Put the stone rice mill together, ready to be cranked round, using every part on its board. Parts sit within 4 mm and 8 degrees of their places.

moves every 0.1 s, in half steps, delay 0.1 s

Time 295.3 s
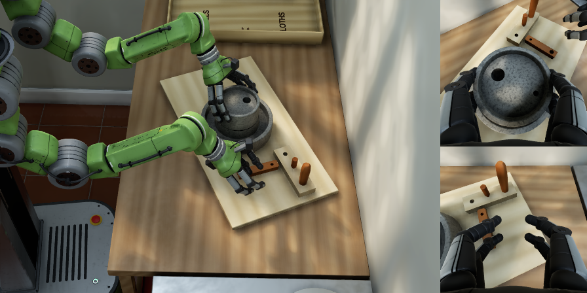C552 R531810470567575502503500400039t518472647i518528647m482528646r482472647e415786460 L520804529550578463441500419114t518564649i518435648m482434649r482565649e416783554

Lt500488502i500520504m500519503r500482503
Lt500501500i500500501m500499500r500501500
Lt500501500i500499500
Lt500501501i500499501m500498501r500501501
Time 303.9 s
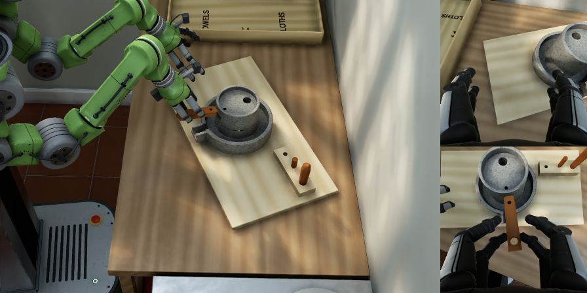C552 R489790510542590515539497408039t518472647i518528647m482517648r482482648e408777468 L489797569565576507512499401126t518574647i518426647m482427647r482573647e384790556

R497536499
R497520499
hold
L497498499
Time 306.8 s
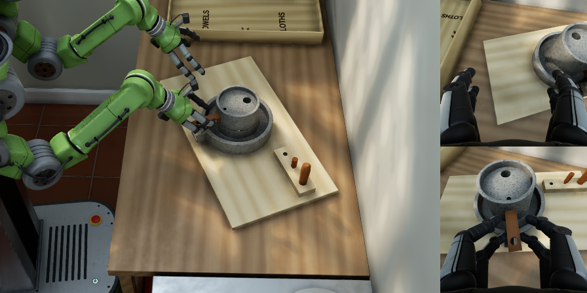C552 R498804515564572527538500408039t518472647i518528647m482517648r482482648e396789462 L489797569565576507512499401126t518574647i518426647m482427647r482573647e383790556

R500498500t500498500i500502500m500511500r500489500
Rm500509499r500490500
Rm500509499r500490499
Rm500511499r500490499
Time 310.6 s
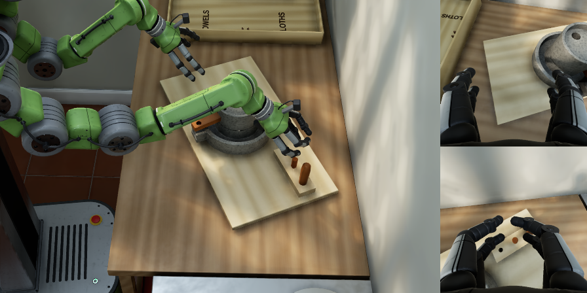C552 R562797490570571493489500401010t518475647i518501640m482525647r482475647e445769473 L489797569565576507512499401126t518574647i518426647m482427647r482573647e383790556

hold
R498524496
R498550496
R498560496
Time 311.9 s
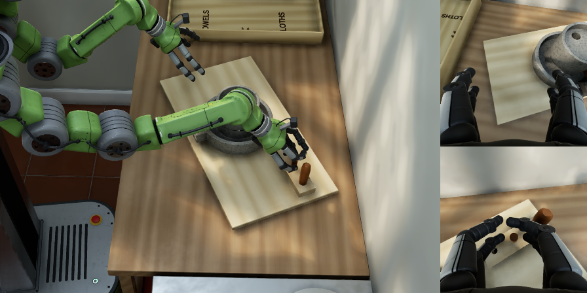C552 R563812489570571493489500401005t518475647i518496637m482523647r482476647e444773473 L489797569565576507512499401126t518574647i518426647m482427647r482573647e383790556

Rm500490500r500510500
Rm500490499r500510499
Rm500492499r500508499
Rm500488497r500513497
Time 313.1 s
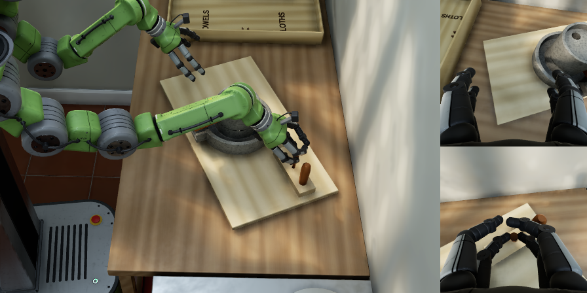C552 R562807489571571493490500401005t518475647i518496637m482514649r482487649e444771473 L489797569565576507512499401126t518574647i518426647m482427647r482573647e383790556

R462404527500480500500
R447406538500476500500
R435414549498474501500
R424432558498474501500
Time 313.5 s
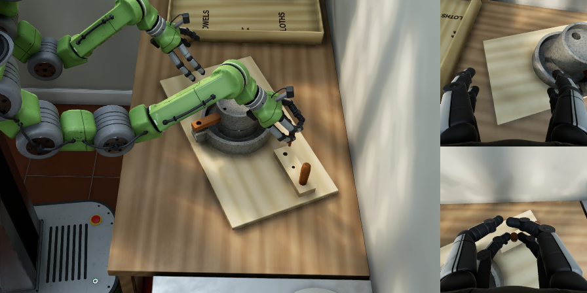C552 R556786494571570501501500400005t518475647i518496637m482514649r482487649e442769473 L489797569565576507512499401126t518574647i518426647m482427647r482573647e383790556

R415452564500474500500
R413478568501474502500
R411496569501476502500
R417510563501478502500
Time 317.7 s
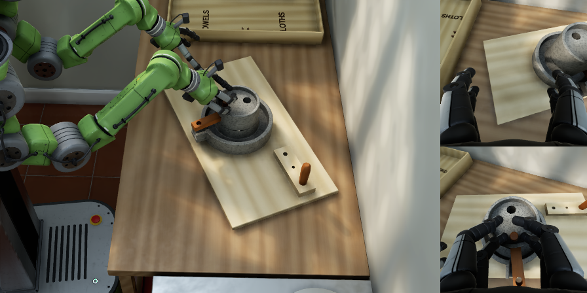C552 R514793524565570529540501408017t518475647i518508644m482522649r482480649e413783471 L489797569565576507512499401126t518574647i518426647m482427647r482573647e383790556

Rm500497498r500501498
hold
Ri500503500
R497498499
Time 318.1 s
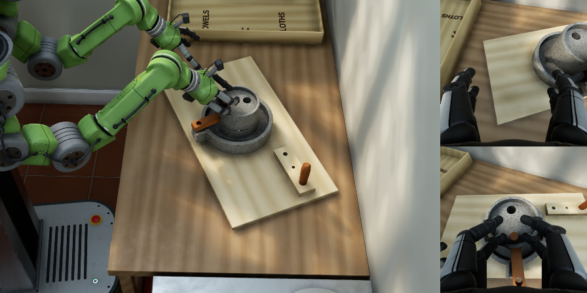C552 R514793524565570529540501408029t518475647i518520647m482521648r482479647e413783471 L489797569565576507512499401126t518574647i518426647m482427647r482573647e383790556

hold
hold
R499472498500502500500t500497500i500507500m500507500r500493500
R506448493500506500500t500496500i500508500m500508500r500492500
R531454472499512503500
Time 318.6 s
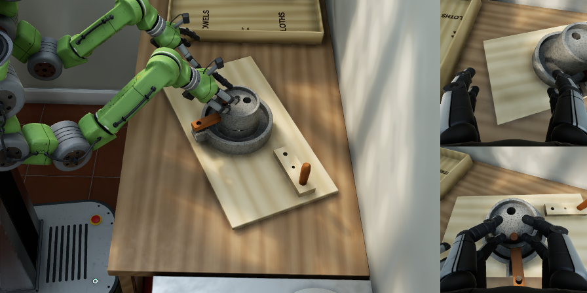C552 R514790524565570529539501408034t518474647i518524647m482524647r482476647e414783472 L489797569565576507512499401126t518574647i518426647m482427647r482573647e383790556

R558480448499516503500
R578500430499522503500
R587510421498524501500
R590512420498526501500
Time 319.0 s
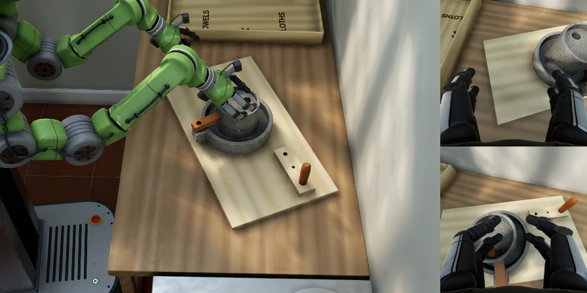C552 R525786515566572521529501404042t518471647i518529647m482528647r482471647e422778473 L489797569565576507512499401126t518574647i518426647m482427647r482573647e383790556

R590512420499526498500
R589512421499526498500
R585512422499524498500
R579510427498522496500
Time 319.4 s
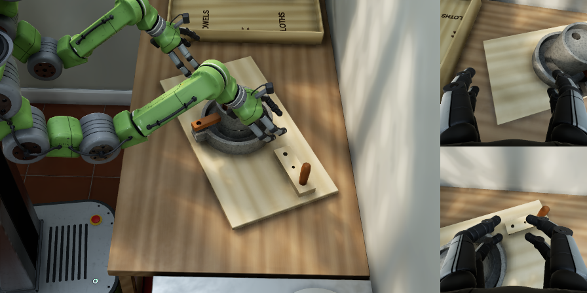C552 R546790496569572507509501400042t518471647i518529647m482529647r482471647e433774471 L489797569565576507512499401126t518574647i518426647m482427647r482573647e383790556

R572510433498522496500
R563510441499520498500
R553508453499516498500
R542506462498512496500
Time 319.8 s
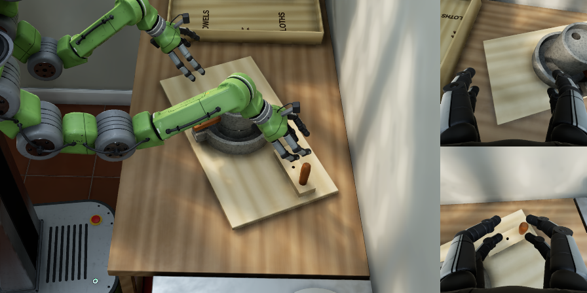C552 R561792482569572496495500400042t518471647i518529647m482529647r482471647e444769469 L489797569565576507512499401126t518574647i518426647m482427647r482573647e383790556

R530504470500508496500
R516500482501506497500
R504498494
hold
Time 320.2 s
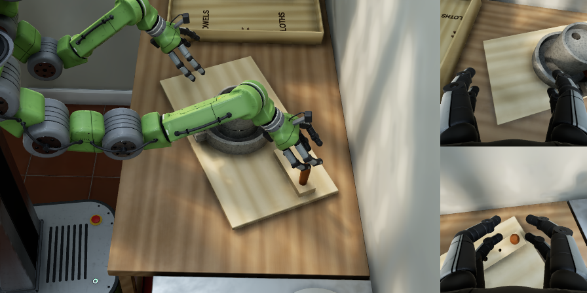C552 R568793477570571492489500401042t518471647i518529647m482529647r482471647e449766468 L489797569565576507512499401126t518574647i518426647m482427647r482573647e383790556

hold
hold
hold
R499522498
R500544496
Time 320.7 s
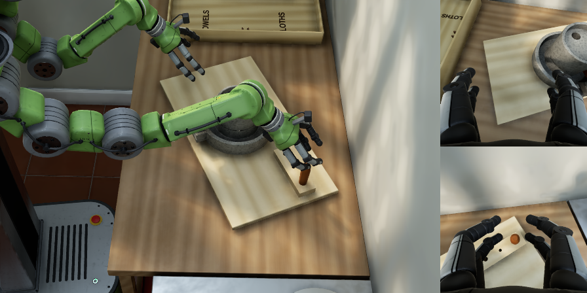C552 R567793477570571492489500401042t518471647i518529647m482529647r482471647e449766468 L489797569565576507512499401126t518574647i518426647m482427647r482573647e383790556

R500552496
R499546498
R497536499
R497526499
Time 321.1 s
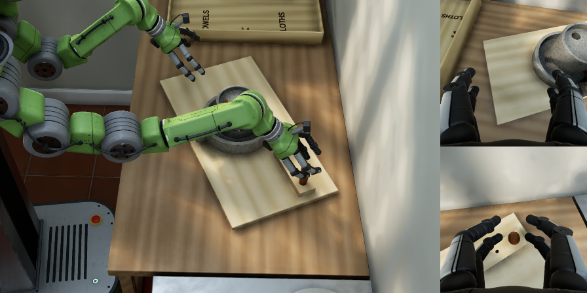C552 R568803477570571492489500401042t518471647i518529647m482529647r482471647e448768468 L489797569565576507512499401126t518574647i518426647m482427647r482573647e383790556

R497514499
hold
R498498501
hold
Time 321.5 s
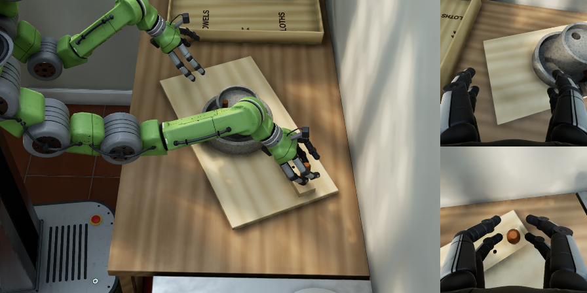C552 R568807476570571492489500401042t518471647i518529647m482529647r482471647e448770468 L489797569565576507512499401126t518574647i518426647m482427647r482573647e383790556

hold
hold
hold
R497496499
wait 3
Rm500489500r500511500
hold
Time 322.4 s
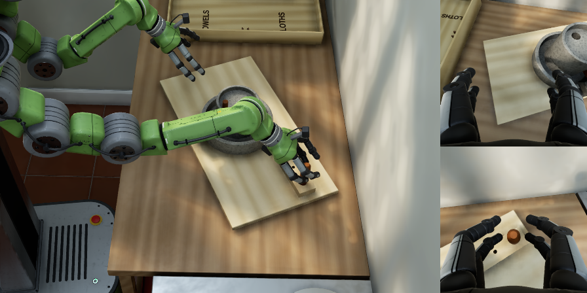C552 R568807476570571492489500401042t518471647i518529647m482528647r482471647e448769468 L489797569565576507512499401126t518574647i518426647m482427647r482573647e383790556

Rm500491499r500509499
hold
Rm500497499r500503499
Rm500496499r500505499
Rm500494499r500506499
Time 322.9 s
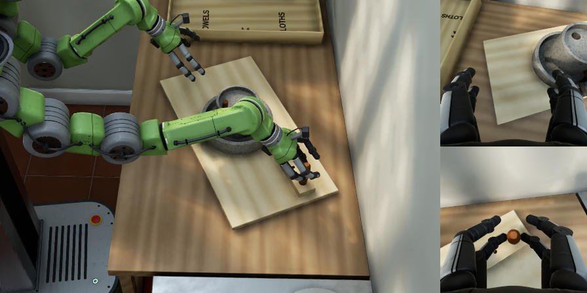C552 R568807476570571492489500401042t518471647i518529647m482520647r482480647e448769468 L489797569565576507512499401126t518574647i518426647m482427647r482573647e383790556

Rm500493498r500508498
Rm500492498r500508498
Rm500491497r500509497
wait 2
R498476501
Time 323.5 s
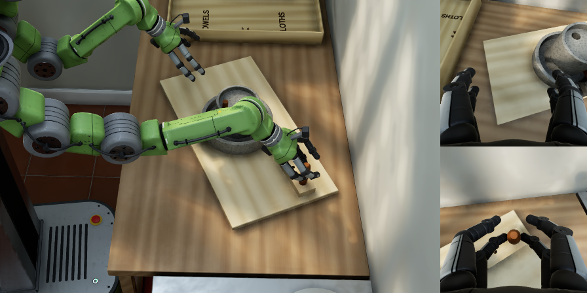C552 R568807476570571492489500401042t518471647i518529647m482519647r482482647e448769468 L489797569565576507512499401126t518574647i518426647m482427647r482573647e383790556

R496452502500498500500
R491428504500496500500
R479422508498492501500
R447434527500486500500
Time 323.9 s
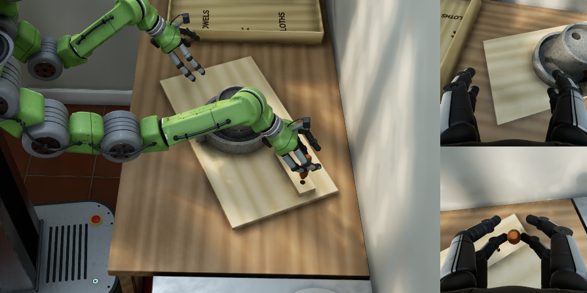C552 R567796477570571494491500400042t518471647i518529647m482519647r482482647e448768468 L489797569565576507512499401126t518574647i518426647m482427647r482573647e383790556

R410460549500480500500
R392478562500478500500
R387480565500476500500
R387484565500476500500
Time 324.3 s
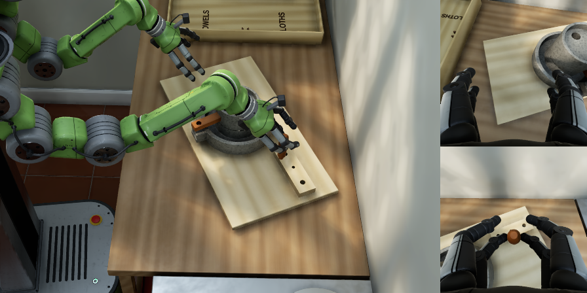C552 R549788488571570504505500400042t518471647i518529647m482519647r482482647e437773469 L489797569565576507512499401126t518574647i518426647m482427647r482573647e383790556

R389484564499476503500
R389484564499476503500
R390484563501476502500
R397486558501478502500
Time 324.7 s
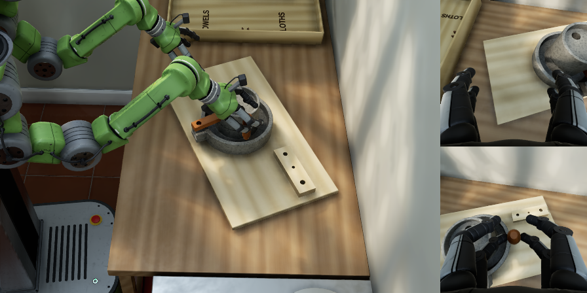C552 R526784502569570515522499402042t518471647i518529647m482519647r482482647e422779469 L489797569565576507512499401126t518574647i518426647m482427647r482573647e383790556

R408486553501480502500
R421488544500482500500
R434490538500484500500
R447494529501488502500
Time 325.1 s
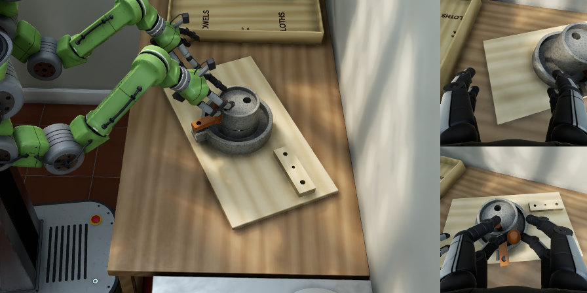C552 R507781512567570525535499406042t518471647i518529647m482519647r482482647e410781468 L489797569565576507512499401126t518574647i518426647m482427647r482573647e383790556

R460494523501492502500
R476498514
R491496504500498500500
hold
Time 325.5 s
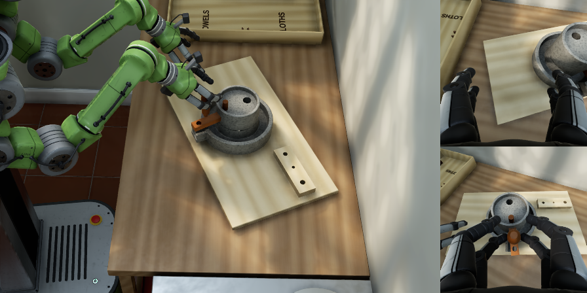C552 R500780517565571528540500408042t518471647i518529647m482519647r482482647e406782467 L489797569565576507512499401126t518574647i518426647m482427647r482573647e383790556

hold
hold
R497500499
R491502495
R481508492
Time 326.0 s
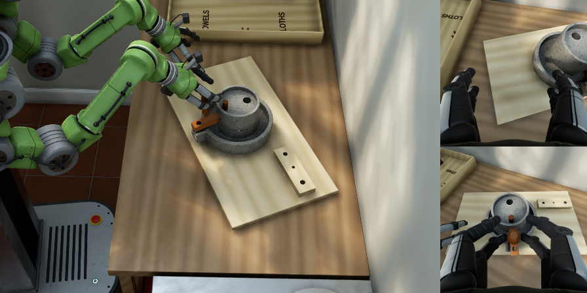C552 R501780517565571528540500408042t518471647i518529647m482519647r482482647e406782467 L489797569565576507512499401126t518574647i518426647m482427647r482573647e383790556

R474514488502500499500
R472518487503500496500
R477518489502500495500
R488514494
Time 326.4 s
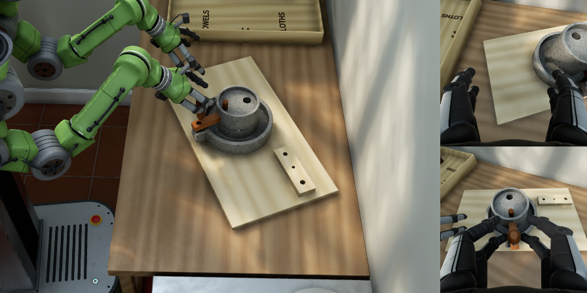C552 R496783515566570529540500408042t518471647i518529647m482519647r482482647e401784464 L489797569565576507512499401126t518574647i518426647m482427647r482573647e383790556

R497510499
R500510500
R500510500
R497508499
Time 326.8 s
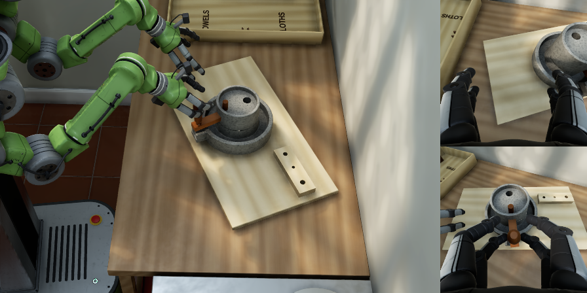C552 R495786514567569529540500408042t518471647i518529647m482519647r482482647e398785463 L489797569565576507512499401126t518574647i518426647m482427647r482573647e383790556

R497506499
hold
hold
hold
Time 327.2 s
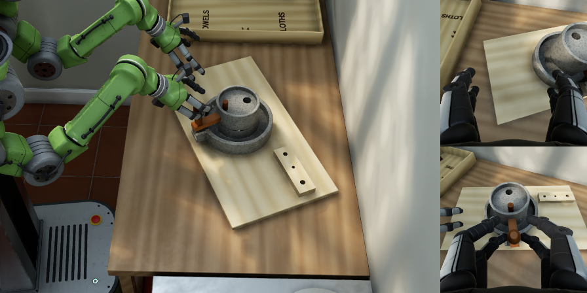C552 R495787514567569529540500408042t518471647i518529647m482519647r482482647e398786462 L489797569565576507512499401126t518574647i518426647m482427647r482573647e383790556

R497508499
R498514501
R498512501
R497502499502500499500
hold
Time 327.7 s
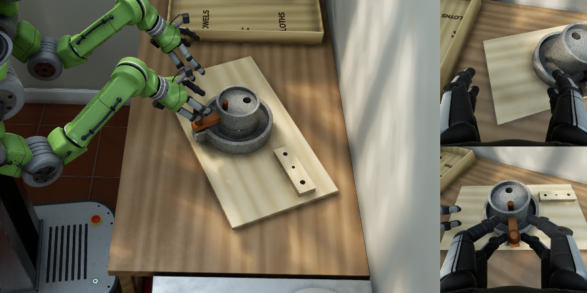C552 R495790514567569529540500408042t518471647i518529647m482519647r482482647e397786462 L489797569565576507512499401126t518574647i518426647m482427647r482573647e383790556

hold
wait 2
R497502499
hold
R499502498
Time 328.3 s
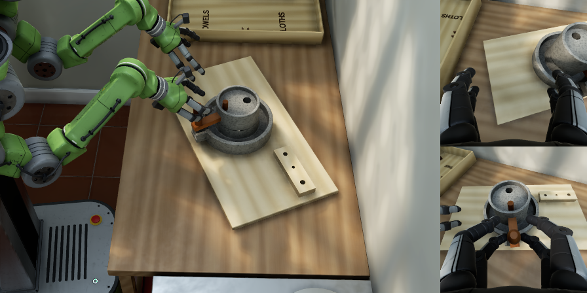C552 R495790514567568530540501408042t518471647i518529647m482519647r482482647e397787462 L489797569565576507512499401126t518574647i518426647m482427647r482573647e383790556

hold
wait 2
Ri500502500m500511500r500489500
Rm500510500r500490500
Rm500510499r500490499
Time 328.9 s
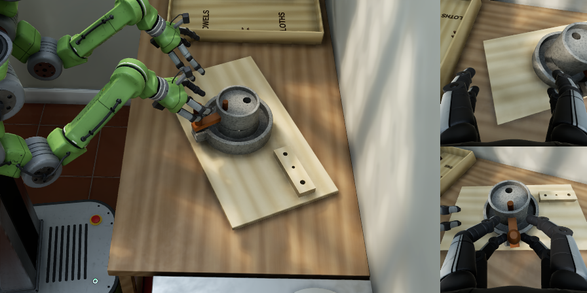C552 R495790514567568530540501408042t518471647i518529647m482520647r482481647e397787462 L489797569565576507512499401126t518574647i518426647m482427647r482573647e383790556

Rm500508500r500492500
Rm500503500r500497500
hold
Rm500499500r500501500
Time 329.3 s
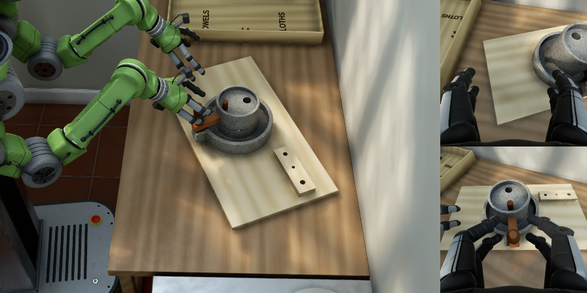C552 R495790514567568530540501408044t518471647i518531647m482531647r482470647e396787462 L489797569565576507512499401126t518574647i518426647m482427647r482573647e383790556

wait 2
R486484493t500494500i500504500m500505500r500495500
R473468489t500488500i500510500m500510500r500489500
R458454482t500484500i500515500m500516500r500484500
R450446479t500486500i500514500m500514500r500486500
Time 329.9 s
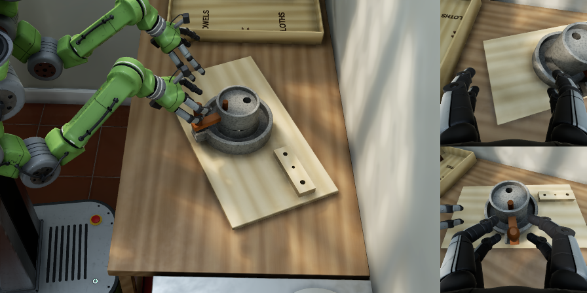C552 R493787513567568530540501408052t518466647i518534647m482534647r482466647e395786461 L489797569565576507512499401126t518574647i518426647m482427647r482573647e383790556

R447440476
R447440476
R452446478r500498500
R458452482
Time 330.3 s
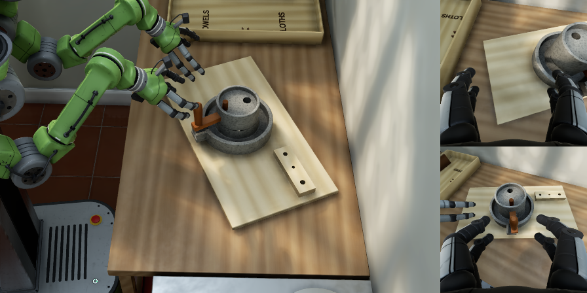C552 R482775508567568530540501408079t518452647i518547647m482547647r482453647e391783459 L489797569565576507512499401126t518574647i518426647m482427647r482573647e383790556

R466460485e496486497
R473470489e499490498
R483482492e499494498
Re500496500
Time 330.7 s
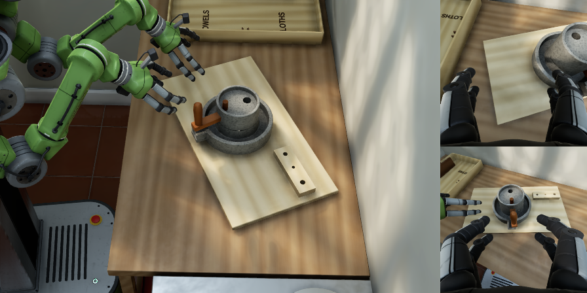C552 R475767505567568530540501408080t518452647i518548647m482547647r482452647e389780457 L489797569565576507512499401126t518574647i518426647m482427647r482573647e383790556

hold
hold
hold
hold
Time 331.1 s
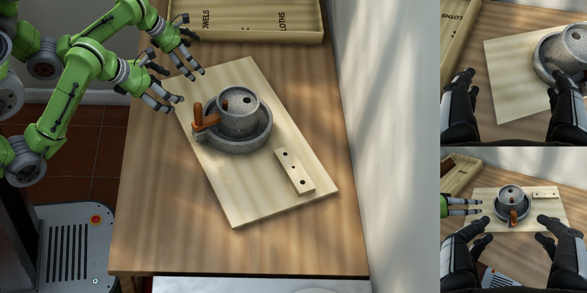C552 R475766505567568530540501408080t518452647i518548647m482547647r482452647e389780457 L489797569565576507512499401126t518574647i518426647m482427647r482573647e383789556

hold
hold
hold
hold
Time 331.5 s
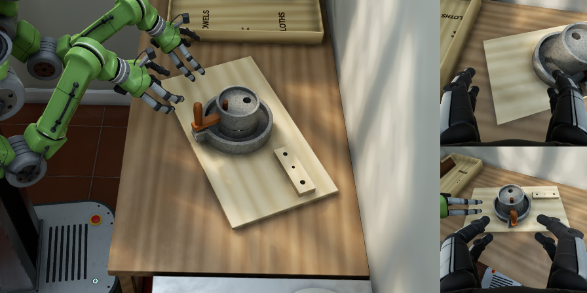C552 R475766505567568530540501408080t518452647i518548647m482547647r482452647e389780457 L489797569565576507512499401126t518574647i518426647m482427647r482573647e383789556

done
